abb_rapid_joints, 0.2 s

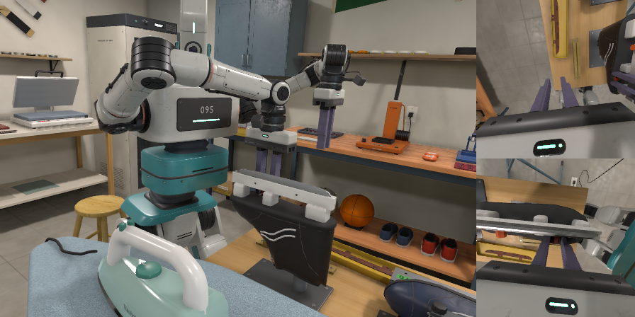R joints 117 8 -104 95 -63 79 -19, 392 22 218, 0 0 -100, -99 -16 0, 28. L joints 135 52 -111 106 120 -98 63, 401 256 322, 0 -1 -100, 21 -98 1, 26. Torso joints 326. Base. Camera 930 -586 517, -71 66 -26, 67 74 5
T_ROB_R: MoveAbsJ [117.1,8.4,-104.3,95.2,-63.5,78.9,-18.6], vmax, fine, tool0;
T_ROB_R: g_MoveTo 28.1;
T_ROB_L: MoveAbsJ [134.8,52.3,-111.0,105.9,119.7,-97.7,62.9], vmax, fine, tool0;
T_ROB_L: g_MoveTo 26.2;
Set_torso [325.7];
Set_base [0.0,0.0,0.0];

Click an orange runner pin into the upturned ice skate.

T_ROB_R: g_MoveTo 0.1;
Set_base [0.0,-0.1,0.0];
